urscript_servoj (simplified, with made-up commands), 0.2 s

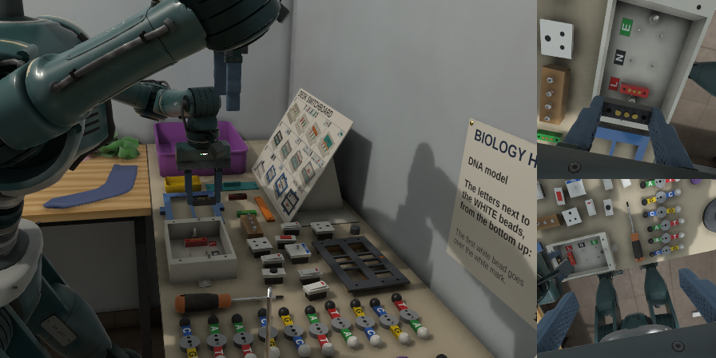R joints 120 25 -86 106 -59 98 -96, 349 -50 389, 0 0 -100, 0 -100 0, 110. L joints 56 44 -67 128 -111 102 -13, 336 149 125, 1 0 -100, -100 0 -1, 49. Torso joints 405. Base. Camera 203 -884 562, 24 90 -35, 97 -25 4
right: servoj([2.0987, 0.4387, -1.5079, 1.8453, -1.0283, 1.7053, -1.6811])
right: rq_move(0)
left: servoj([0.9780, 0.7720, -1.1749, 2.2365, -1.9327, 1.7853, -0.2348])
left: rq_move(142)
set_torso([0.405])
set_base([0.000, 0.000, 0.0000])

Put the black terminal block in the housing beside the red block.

right: servoj([2.0982, 0.4382, -1.5081, 1.8455, -1.0287, 1.7044, -1.6806])
left: servoj([0.9440, 0.7003, -1.2483, 2.2311, -2.0109, 1.7570, -0.1743])
left: rq_move(170)
